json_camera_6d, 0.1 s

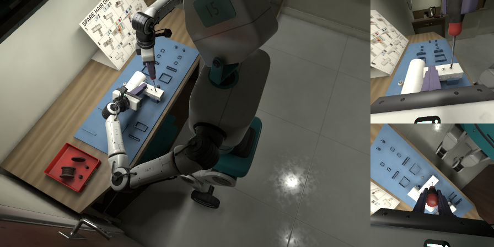R -145 -229 1070, 0 45 90, 13 89 -44, 29. L -205 -184 1209, 40 -52 75, 89 40 -20, 0. Base. Camera 1091, 0 -44 -90
{"right": {"position": [-0.145, -0.229, 1.070], "rotation": [0.992, -0.112, 0.056, 0.125, 0.888, -0.442], "gripper": 0.029}, "left": {"position": [-0.205, -0.184, 1.209], "rotation": [0.202, -0.751, -0.628, 0.894, 0.404, -0.195], "gripper": 0.000}, "base": [0.000, 0.000, 0.000]}

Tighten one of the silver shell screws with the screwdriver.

{"right": {"position": [-0.145, -0.225, 1.077], "rotation": [0.981, -0.178, 0.079, 0.194, 0.880, -0.434], "gripper": 0.000}, "left": {"position": [-0.205, -0.182, 1.211], "rotation": [0.202, -0.756, -0.623, 0.894, 0.403, -0.198], "gripper": 0.000}, "base": [0.000, 0.000, 0.000]}
